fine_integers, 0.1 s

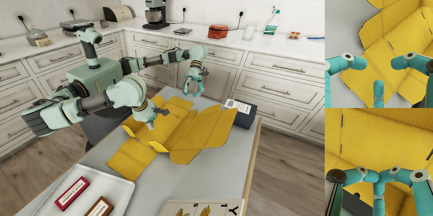R 524 -126 95, -3 41 -91, -26 -89 -38, 0, tips 0 -8 134, 7 4 134, -6 3 134. L 583 139 96, 13 -65 -75, -9 -76 65, 41, tips 0 29 132, 24 -15 133, -24 -14 133. Base. Camera 812 -484 555, -41 64 -64, 84 54 -1
52380,-12575,9496,-27064,3504,1184,0,0,-838,13370,683,398,13439,-608,336,13379,58277,13876,9628,24227,-465,2017,4065,0,2856,13223,2406,-1454,13293,-2438,-1437,13260,0,0,0

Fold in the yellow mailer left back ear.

52733,-11874,6056,-27132,2483,477,0,0,-538,13170,183,98,13039,-108,36,13079,62501,12367,4898,23880,1005,2030,4067,0,2934,13166,2383,-1428,13305,-2407,-1433,13272,0,15,3
